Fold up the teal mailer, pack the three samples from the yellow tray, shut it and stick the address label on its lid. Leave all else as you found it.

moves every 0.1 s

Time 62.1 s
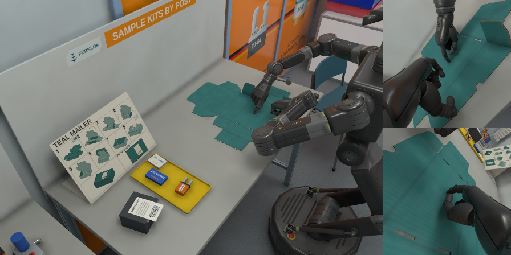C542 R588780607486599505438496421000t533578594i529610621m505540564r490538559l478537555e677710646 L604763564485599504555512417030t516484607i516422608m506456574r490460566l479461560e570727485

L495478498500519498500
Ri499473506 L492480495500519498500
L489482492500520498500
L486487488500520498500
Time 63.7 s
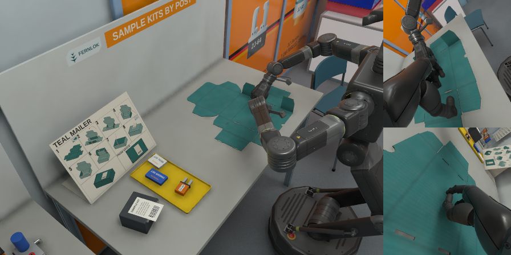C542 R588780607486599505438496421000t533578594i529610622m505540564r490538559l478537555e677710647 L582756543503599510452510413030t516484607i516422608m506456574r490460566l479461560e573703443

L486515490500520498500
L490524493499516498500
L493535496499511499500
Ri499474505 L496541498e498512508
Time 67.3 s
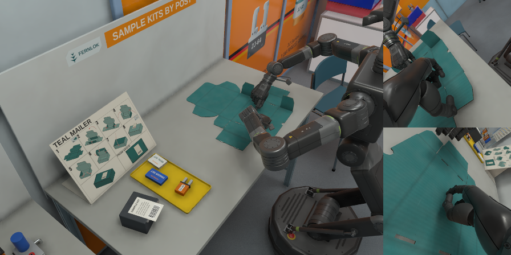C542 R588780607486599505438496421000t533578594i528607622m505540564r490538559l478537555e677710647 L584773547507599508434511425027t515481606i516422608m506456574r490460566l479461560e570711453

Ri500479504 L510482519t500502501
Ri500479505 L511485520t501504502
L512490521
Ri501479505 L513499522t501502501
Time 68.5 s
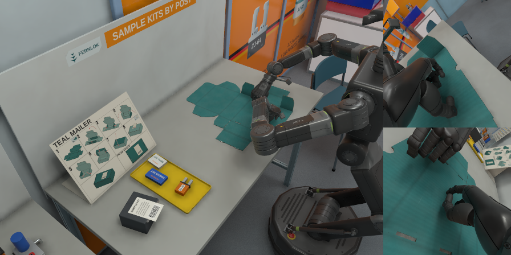C542 R588780608486599505438496421000t533578594i529609622m505540564r490538559l478537555e677710647 L601779570508599508434511425029t516484607i516422608m506456574r490460566l479461560e566718476

L487473484e499484480
L478466470e501479466
L479475462
L495483459498500500500
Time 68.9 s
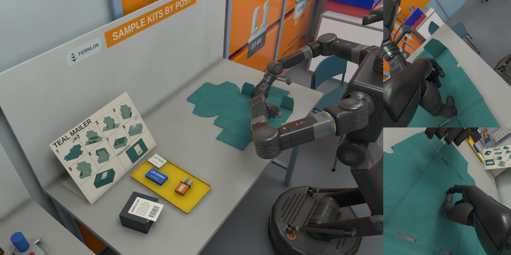C542 R588780608486599505438496421000t533578594i529609621m505540564r490538559l478537555e677710647 L594769560507599509435511425030t516484607i516422608m506456574r490460566l479461560e567712464

Ri501481505 L515489465497499501500
L527498481498492501500
L530505501499485500500
L528510521499481500500
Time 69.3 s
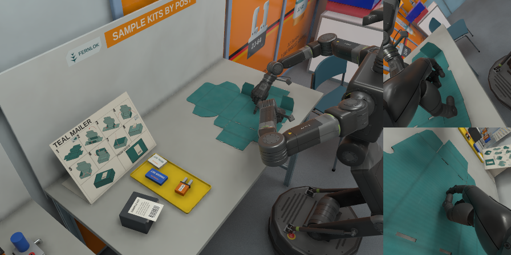C542 R588780608486599506438496422000t533578594i529609622m505540564r490538559l478537555e677710647 L603767551505600507443508419030t516484607i516422608m506456574r490460566l479461560e569709455

L521511532500480500500
L513510531500479499500
L507509523500479499500
Ri501481505 L503507518500479500500
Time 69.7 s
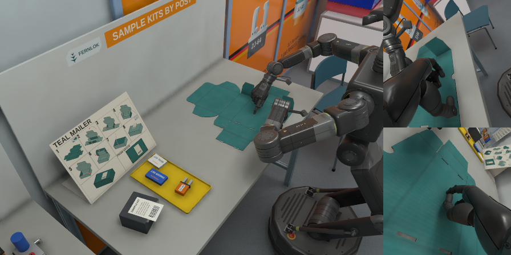C542 R588780608486599505438496421000t533578594i529610621m505540564r490538559l478537555e677710647 L610771561503600507468508406030t516484607i516422608m506456574r490460566l479461560e568716465

L502507516501479501500
L498506510501479501500
L496504503500480502500
L494503499500480503500
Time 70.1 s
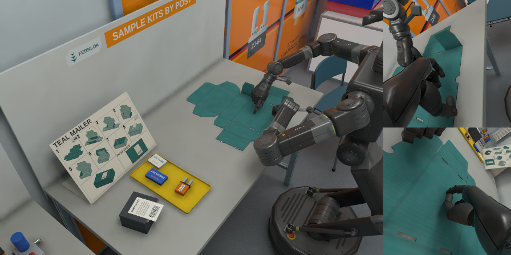C542 R588780608486599505438496422000t533578594i529610622m505540564r490538559l478537555e677710647 L610773565499600508496508400030t516484607i516422608m506456574r490460566l479461560e570725468

Ri500481504 L494503499500480503500
L494504500500480503500e506516509
L494504500500481503500e506515511
L494503500500481503500e506516513
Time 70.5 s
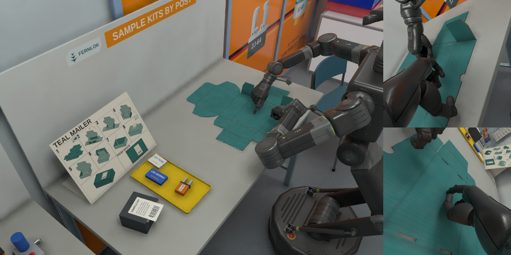C542 R588780608486599506438496422000t533578594i529610621m505540564r490538559l478537555e677709647 L608775565493599508523509403030t516484607i516422608m506456574r490460566l479461560e573732471

L494503499500480503500e507518514
L494503499500480503500
Ri501481505 L494503500500481503500
L494504500500481503500
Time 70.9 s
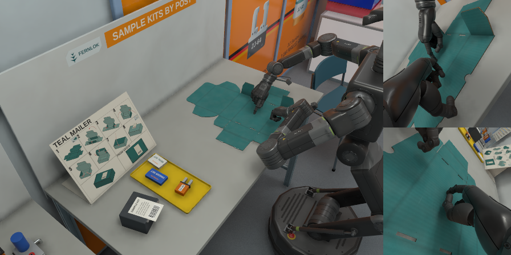C542 R588780608486599505438496421000t533578594i529610621m505540564r490538559l478537555e677710647 L606776565487599506548511413030t516484607i516422608m506456574r490460566l479461560e576739477

L495503500499482502500
Ri501481505 L496502500499489501500
hold
hold
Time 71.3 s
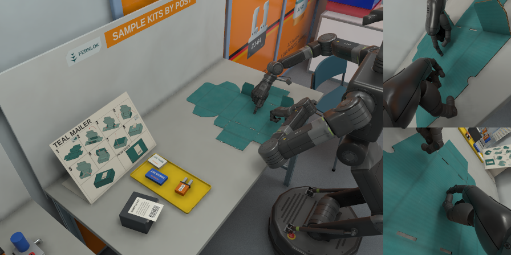C542 R588780608486599506438496421000t533578594i529610621m505540564r490538559l478537555e677710647 L605776565484599503562512422030t516484607i516422608m506456574r490460566l479461560e579743482

L498501500500500500500
hold
L498496500
L498477500e493491509
L498460500500502500500e488484513
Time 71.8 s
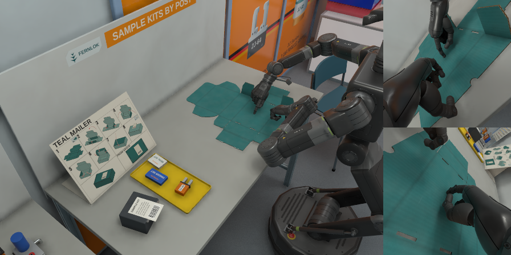C542 R588780608486599506438496421000t533578594i529610621m505540564r490538559l478537555e677710647 L605770564484599503562512422030t516484607i516422608m506456574r490460566l479461560e578742483

L497460500500508499500
Ri501480505 L496471500499515498500
L495477498499519498500
L494479495500520498500
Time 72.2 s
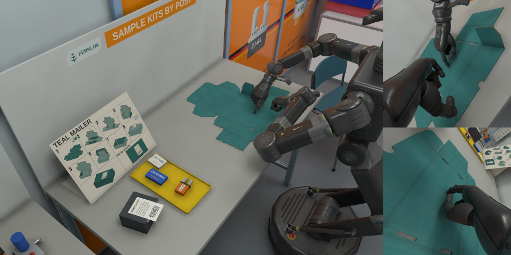C542 R588780608486599505438496421000t533578594i529610621m505540564r490538559l478537555e677710647 L605758564487599505545511411030t516484607i516422608m506456574r490460566l479461560e573734482

L490481491500519498500
L486484488500520498500
L484490486500520498500
L482496484500519497500
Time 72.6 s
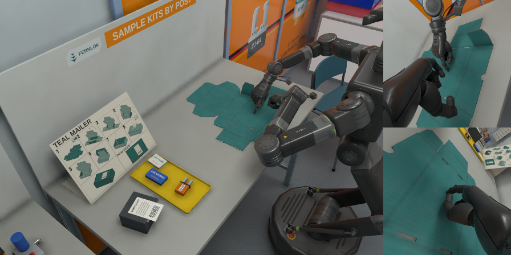C542 R588780608486599505438496421000t533578594i529610621m505540564r490538559l478537555e677710647 L600753559490599508518510402030t516484607i516422608m506456574r490460566l479461560e570724467

L481500483500519497500
Ri501480505 L481502484500519498500
L481503484500519498500
L481504484500519498500
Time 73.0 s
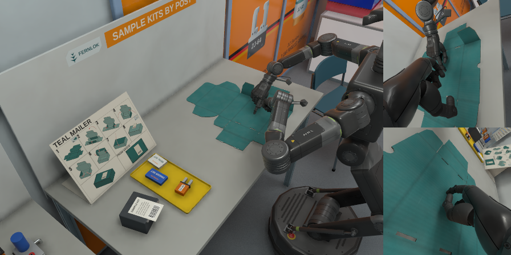C542 R588780608486599505438496422000t533578594i529610621m505540564r490538559l478537555e677710647 L593753553495599509492509401030t516484607i516422608m506456574r490460566l479461560e572715451

L481504484500519498500
L481504484500520498500
L481504484500520498500
L481505485500520498500
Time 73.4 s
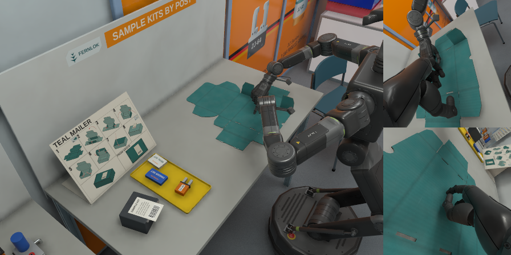C542 R588780608486599506438496422000t533578594i529610622m505540564r490538559l478537555e677710647 L586755546500599510466510407030t516484607i516422608m506456574r490460566l479461560e575711443

L483507485500519498500e501497498
L484510486500520498500e499500502
L485514488500520498500
L488519491500519498500
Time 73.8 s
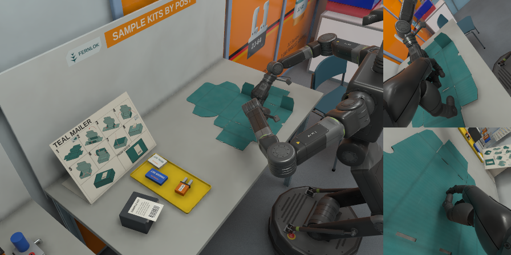C542 R588780608486599506438496422000t533578594i529609622m505540564r490538559l478537555e677710647 L580759541506599510442511419030t516484607i516422608m506456574r490460566l479461560e575711443

L491530494499514499500
L494539496499508499500
L497540498
L498533500
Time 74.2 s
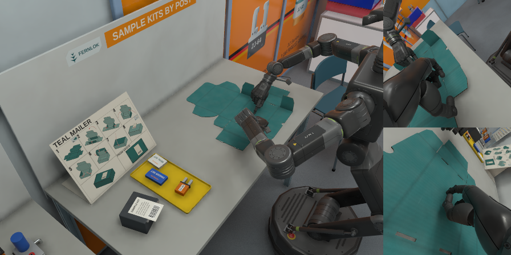C542 R588780608486599505438496421000t533578594i529609622m505540564r490538559l478537555e677710647 L578774539508599508434511426030t516484607i516422608m506456574r490460566l479461560e575717446

L499519501
hold
Ri500481504
L498500501
hold
Ri501482504 L500506502
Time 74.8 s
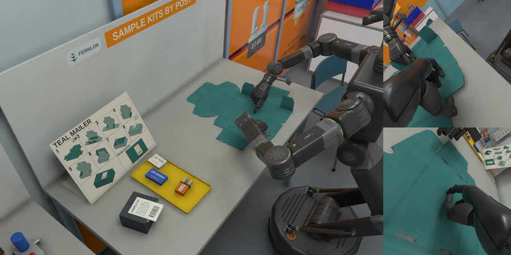C542 R588780608486599505438496422000t533578594i529609621m505540564r490538559l478537555e677710647 L578777539507599508434511425030t516484607i516422608m506456574r490460566l479461560e575718447

L503514505500498500500
L504519505
L502518503
L500512503e499502503
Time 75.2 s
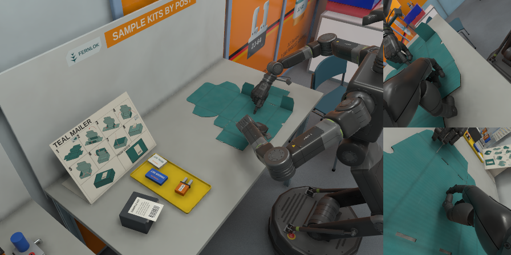C542 R588780608486599505438496422000t533578594i529609621m505540564r490538559l478537555e677710647 L580783541507599508436511424029t516484607i516422608m506456574r490460566l479461560e575721448

L501506505
Ri501481505 L505506509
Ri501481505 L508505513
L507502513t500501500
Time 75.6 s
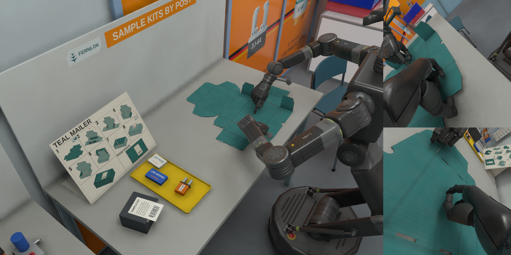C542 R588780608486599506438496422000t533578594i529609621m505540564r490538559l478537555e677710647 L581783543506600508436510424031t517485607i516422608m506456574r490460566l479461560e574721450

Ri501482505 L506498510
L506492509t498497499
Ri501485504 L506486509
L505484509t498494498
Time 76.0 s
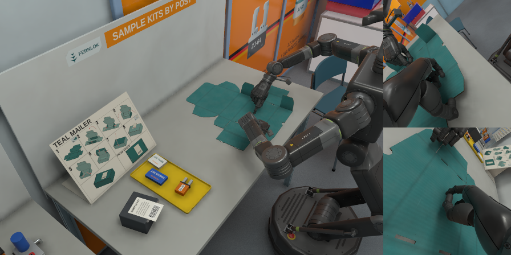C542 R588780608486599505438496421000t533578594i529607622m505540564r490538559l478537555e677710647 L582780544507599508436510424034t517488608i516422608m506456574r490460566l479461560e574721450

Ri501486504 L503486507t497493498
L505485509t497493497
Ri501486503 L508482514t497493497
L510480519
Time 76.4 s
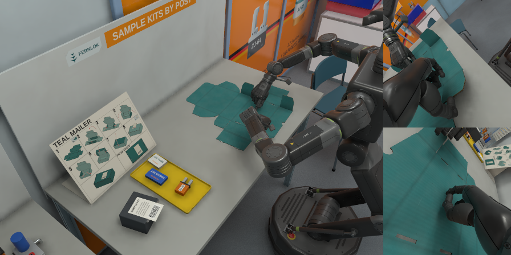C542 R588780608486599506438496422000t533578594i529608622m505540564r490538559l478537555e677710647 L583773546506599508436510424031t517485607i516422608m506456574r490460566l479461560e573719451

Ri501486503 L513482522t497494498
Ri501487503 L514487525
Ri502487504 L514489525
L512494522t499500500e493500518
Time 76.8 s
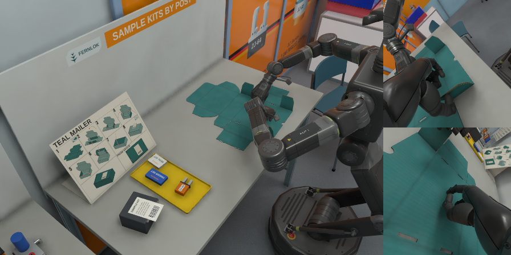C542 R588780608486599505438496422000t533578594i529611621m505540564r490538559l478537555e677710647 L590767555507599508436511424026t514480605i516422608m506456574r490460566l479461560e571719458

L512503521t500501500
L512510522t501502501
L514512525t501503501
L514515525t501503501
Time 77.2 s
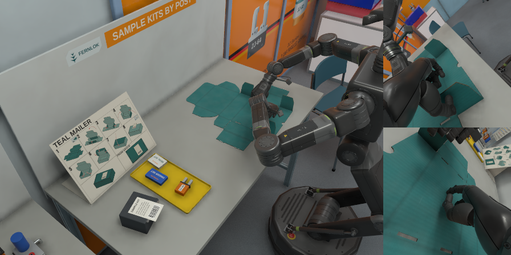C542 R588780608486599506438496422000t533578594i529610621m505540564r490538559l478537555e677710647 L596769563507599508436511424027t515482606i516422608m506456574r490460566l479461560e569722466

L514520524
L510525518t501502500
L507527513
L500511502t501501500
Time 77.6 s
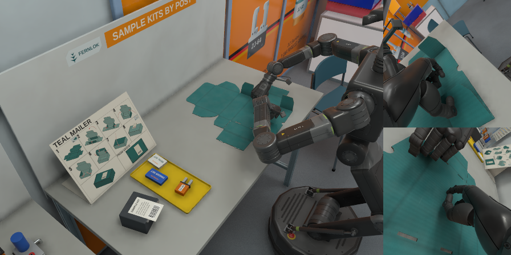C542 R588780609486599506438496421000t533578594i529611621m505540564r490538559l478537555e677710647 L601779571507599508436511424030t516484607i516422608m506456574r490460566l479461560e570728474

Ri502484504 L492483490
L482467476e496478474
L477471465e499477464
Ri501484504 L486480459
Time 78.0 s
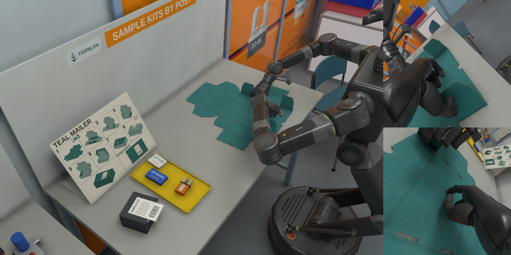C542 R588780608486599505438496421000t533578594i529610621m505540564r490538559l478537555e677710647 L596770563507599509436511424030t516484607i516422608m506456574r490460566l479461560e569722466

Ri501484504 L506486460498500501500
L523493472497495501500
L530502490498488501500
L529508512500483500500
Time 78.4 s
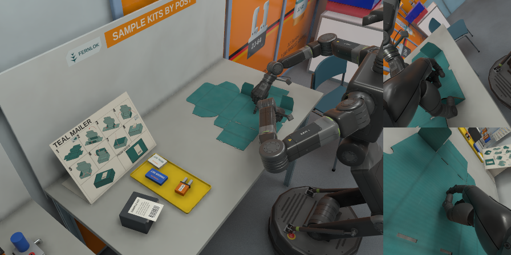C542 R588780608486599506438496422000t533578594i528609621m505540564r490538559l478537555e677710647 L602767551504600507442508419030t516484607i516422608m506456574r490460566l479461560e571718454

L524510529500481499500
L517509532500481499500
Ri502485504 L508507524500483499500
L502506514501485500500
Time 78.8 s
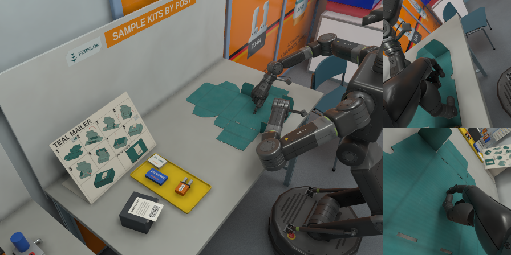C542 R588780608486599505438496422000t533578594i529610621m505540564r490538559l478537555e677710647 L610770561503600508464508407030t516484607i516422608m506456574r490460566l479461560e571725463

L500505511501486500500
L500505511500486500500
L500505512500486500500
L500505508500485501500
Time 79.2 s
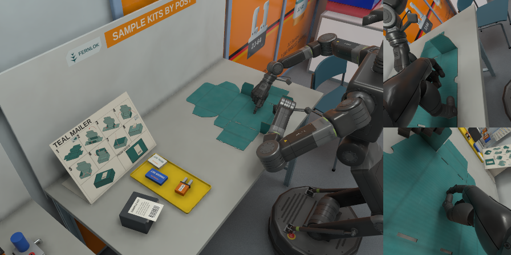C542 R588780608486599506438496422000t533578594i529610621m505540564r490538559l478537555e677710647 L611772566501600509483509402030t516484607i516422608m506456574r490460566l479461560e573731467

L497504503500483502500
Ri502484505 L495504500500481502500
L494503499500480502500
L494503499500481503500
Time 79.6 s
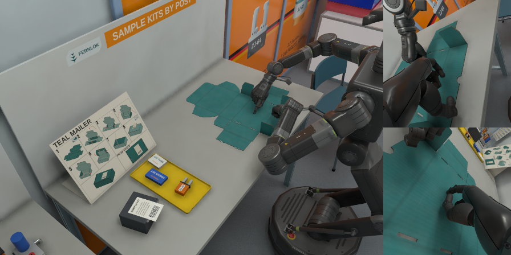C542 R588780608486599506438496422000t533578594i529610621m505540564r490538559l478537555e677710647 L610774567497600509508509401030t516484607i516422608m506456574r490460566l479461560e577738469

L494503499500481503500e508514510
L494503499500480503500
L494503499500480503500
L494504499500480503500
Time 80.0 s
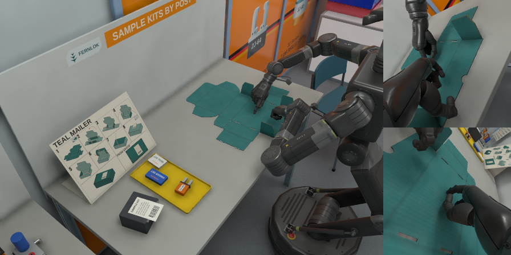C542 R588780608486599506438496422000t533578594i529610621m505540564r490538559l478537555e677710647 L608775566490599508535510407030t516484607i516422608m506456574r490460566l479461560e581745473

L494504499499481502500
Ri502483504 L494504500499481502500
L494503500500481503500
L496503500500485502500
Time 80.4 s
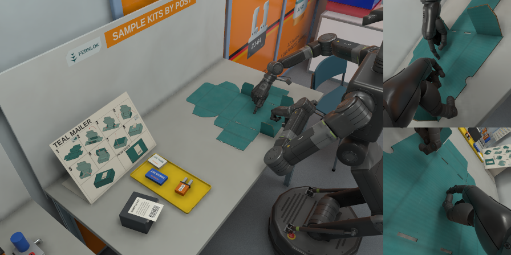C542 R588780608486599506438496422000t533578594i529610621m505540564r490538559l478537555e677710647 L606776566485599504559512420030t516484607i516422608m506456574r490460566l479461560e586751479

hold
L497501500
hold
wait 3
Ri502483505 L497501499
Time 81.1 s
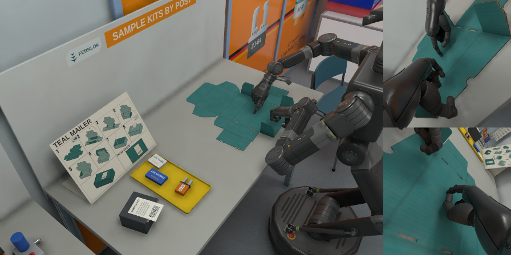C542 R588780608486599506438496422000t533578594i529610621m505540564r490538559l478537555e677710647 L606777566484599503563512424030t516484607i516422608m506456574r490460566l479461560e588753481

hold
L497501499500500500500
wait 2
L499501500
L500509501500499500500
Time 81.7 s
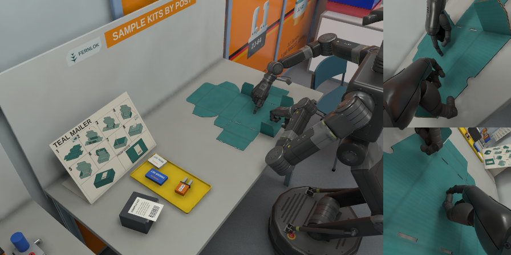C542 R588780608486599506438496422000t533578594i529610621m505540564r490538559l478537555e677710647 L606777566484599503563513424030t516484607i516422608m506456574r490460566l479461560e588753480

L501517503e504503501
Ri501482504 L500519502499499500500
L498514501
L495508502
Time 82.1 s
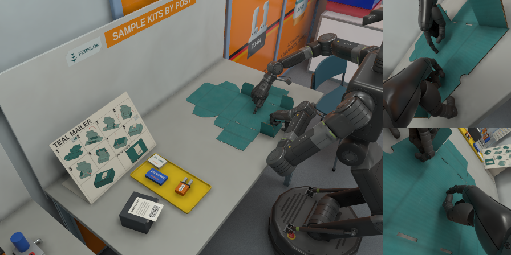C542 R588780608486599506438496422000t533578594i529610621m505540564r490538559l478537555e677710647 L606783566484599502564512424030t516484607i516422608m506456574r490460566l479461560e589754480

L491504504500500499500
L487504506t501500500
Ri502483504 L486503506
L488500504t500499500
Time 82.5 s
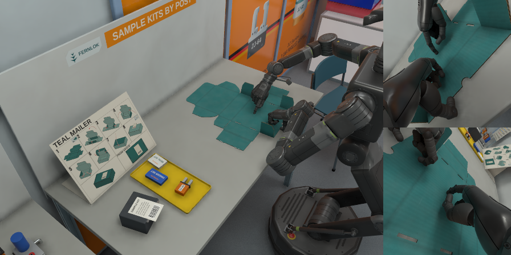C542 R588780608486599506438496422000t533578594i528610621m505540564r490538559l478537555e677710647 L604783568485599502564511424032t517486607i516422608m506456574r490460566l479461560e588753481

L489495504
L489489504
Ri503482505 L490484505t497495498
L489483505t496493497
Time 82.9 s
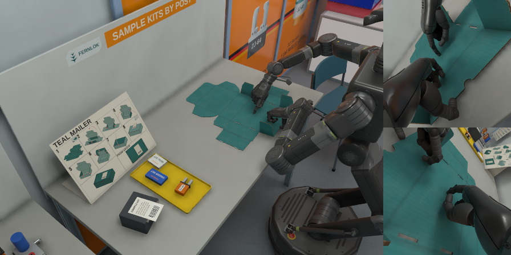C542 R588780608486599506438496422000t533578594i528610621m505540564r490538559l478537555e677710646 L603780568485599501564511424035t518489609i516422608m506456574r490460566l479461560e587752482

L489484506t496492496
L485481508t496491496e491491508
Ri504482505 L481478510t496490495e489488511
L477477513t496491495e488487511
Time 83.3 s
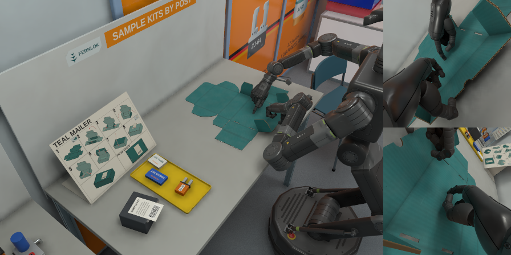C542 R588780609486599506437496422000t533578594i526611621m505540564r490538559l478537555e677710646 L601773570485599502564511424033t517487609i516422608m506456574r490460566l479461560e585750485

L474479515t496491494
L471486516t497493496
Ri506481504 L471492516
Ri507481504 L479502511
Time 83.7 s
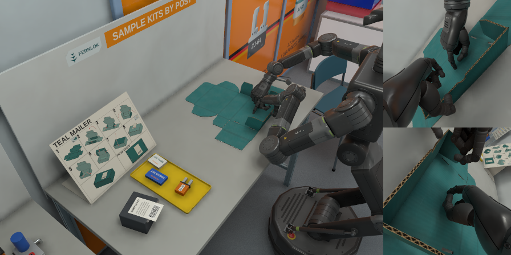C542 R588780609486599506437496422000t533578594i527611621m505540564r490538559l478537555e677709647 L592766576485599502564511424024t514478604i516422608m506456574r490460566l479461560e581745489

L488506506t500501499
Ri506480505 L500502498t501503500
L506495493t502505501
Ri506480505 L502476493501502500500t502505501
